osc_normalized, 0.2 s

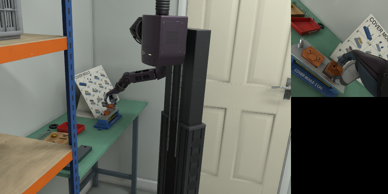R 131 -417 101, 0 0 -100, 71 -70 0, 33, tips 12 17 104, 20 62 105, 5 62 106, -8 36 47, -18 35 43. Base. Camera 741 1111 663, -47 -83 -30, -88 48 4

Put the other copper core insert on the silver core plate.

[-0.001, -0.002, -0.013, -0.017, 0.002, -0.005, 0.54, 0.000, 0.000, 0.000, 0.000, 0.000, 0.000, 0.000, 0.000, 0.000, 0.000, 0.000, 0.000, 0.000, 0.000, 0.000, 0.000, 0.000, 0.000]
